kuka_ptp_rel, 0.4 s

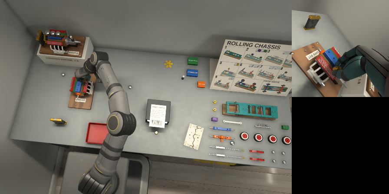R joints 27 62 64 70 -15 68 -80, 528 166 124, -1 2 -100, -18 98 2, 9, tips 13 28 104, 18 50 105, 3 50 105. Torso joints 522. Base. Camera 136 -186 1153, 31 3 -95, 11 -99 0

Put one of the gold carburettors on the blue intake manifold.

PTP_REL {A1 -4.41, A2 2.11, A3 -0.85, A4 -3.80, A5 -0.84, A6 0.97, A7 -1.15}
GRIP(0.0)
SET_thumb({thumb_x -1.1, thumb_y 1.0, thumb_z -0.2})
